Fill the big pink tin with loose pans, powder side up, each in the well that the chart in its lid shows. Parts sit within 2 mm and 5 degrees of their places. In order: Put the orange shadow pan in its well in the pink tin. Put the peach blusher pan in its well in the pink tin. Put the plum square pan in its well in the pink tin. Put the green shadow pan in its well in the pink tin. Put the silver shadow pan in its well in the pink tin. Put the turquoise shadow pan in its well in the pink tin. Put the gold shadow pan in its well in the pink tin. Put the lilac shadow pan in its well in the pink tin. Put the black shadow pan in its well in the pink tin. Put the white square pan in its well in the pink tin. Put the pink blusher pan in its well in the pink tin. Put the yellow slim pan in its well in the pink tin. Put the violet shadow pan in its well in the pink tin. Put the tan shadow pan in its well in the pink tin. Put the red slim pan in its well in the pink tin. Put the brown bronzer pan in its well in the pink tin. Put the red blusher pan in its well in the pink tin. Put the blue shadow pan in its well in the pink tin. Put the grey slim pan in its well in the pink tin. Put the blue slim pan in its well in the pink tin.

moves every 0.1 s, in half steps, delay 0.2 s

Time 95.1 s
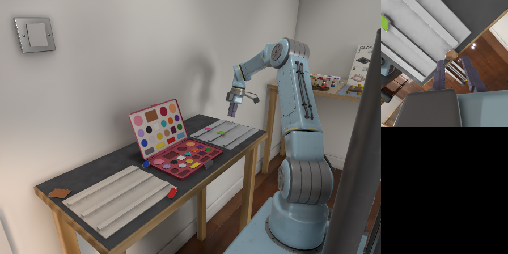C522 R551606524480594474477522595031e584531464

R498510496501500498500
R497522493
R497524493501500498500
R498520496
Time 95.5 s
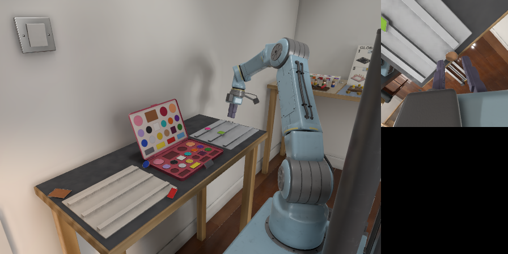C522 R551608523480595474478521595031e584530464

R498514499
R498510499
hold
R500502500
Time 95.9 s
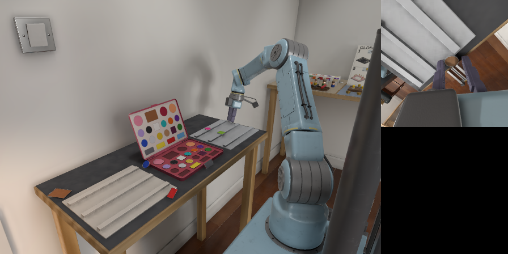C522 R550611523481595474478521595031e584531465

R500500500500500500493
hold
R500500500
R500500500500500500497
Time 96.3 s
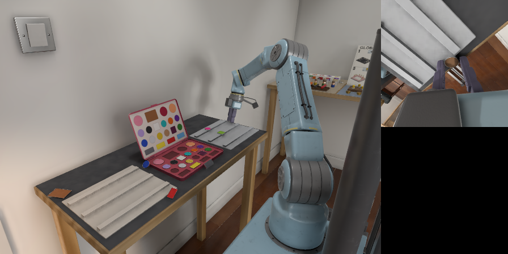C522 R550611523481595474478521595025e583531465

hold
hold
R500498500
R502480501
R500464496503500499500
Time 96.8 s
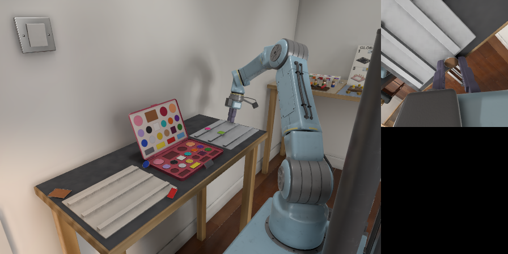C522 R550611523481595474478521595025e583531465

R485462467504500498500
R469472436505500496500
R457484414509500494500
R453492402509500494500
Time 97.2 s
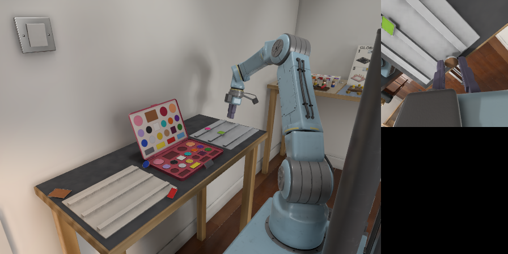C522 R547605516482596477478519596025e582524457

R451496398507500493500
R451498401507500493500
R452496404509500494500
R451496401509500494500
